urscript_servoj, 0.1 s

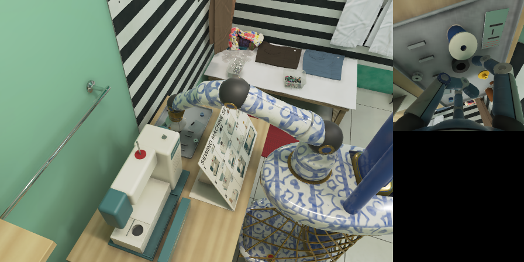R joints 0 59 -25 82 20 34 29, 609 -200 38, 11 -20 -97, 53 -82 23, 53, tips 0 27 102, 33 19 147, -33 19 146. Torso joints 583. Base. Camera 391 650 1102, 9 -63 -77, -99 -13 -1
servoj([0.0043, 1.0312, -0.4342, 1.4334, 0.3572, 0.5944, 0.5029])
rq_move(160)
set_thumb([0.000, 0.027, 0.102])
set_index([0.033, 0.019, 0.147])
set_middle([-0.033, 0.019, 0.146])
set_torso([0.583])
set_base([0.000, 0.000, 0.0000])

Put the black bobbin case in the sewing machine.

servoj([0.0036, 1.0271, -0.4322, 1.4456, 0.3589, 0.5817, 0.5005])
rq_move(161)
set_thumb([0.000, 0.026, 0.101])
set_index([0.032, 0.018, 0.147])
set_middle([-0.032, 0.018, 0.146])
set_base([0.000, 0.000, 0.0002])
